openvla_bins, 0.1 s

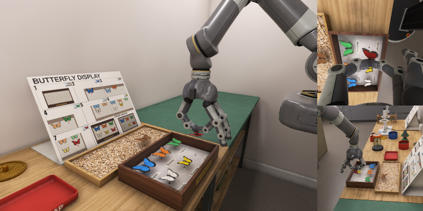R 131 86 642, -1 97 24, 84 14 -52, 0, tips 0 -11 158, 30 95 176, 0 6 160, -30 95 176. Base. Camera 1156, 5 -96 -26

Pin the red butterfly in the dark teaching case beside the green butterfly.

129 133 131 133 129 126 0 128 129 127 128 128 128 128 128 128 128 128 128 128 128 128
